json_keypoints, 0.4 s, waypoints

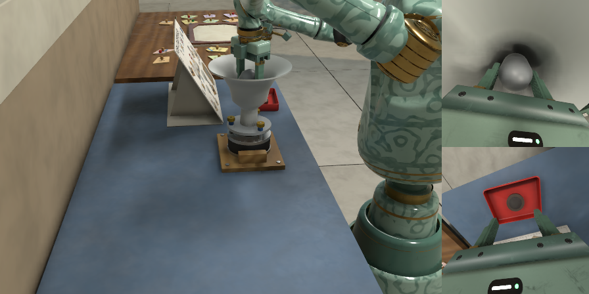R 536 -340 126, 0 0 -100, -35 94 0, 75. L 462 35 227, 0 -1 -100, -86 51 0, 63. Base. Camera 87 1215 688, 32 -82 -47, -93 -36 -1
{"right": {"points": [535.7, -339.4, 245.6, 552.7, -384.4, 125.9, 519.5, -295.2, 125.4]}, "left": {"points": [462.5, 35.9, 347.2, 426.3, 56.1, 227.2, 497.7, 13.5, 227.3]}, "base": [0.0, 0.0, 0.000]}

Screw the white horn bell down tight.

{"right": {"points": [535.4, -339.2, 245.6, 552.5, -384.4, 125.9, 519.4, -295.2, 125.3]}, "left": {"points": [461.7, 35.5, 347.8, 431.7, 55.0, 227.5, 491.2, 12.7, 228.0]}, "base": [-0.1, 0.0, 0.000]}
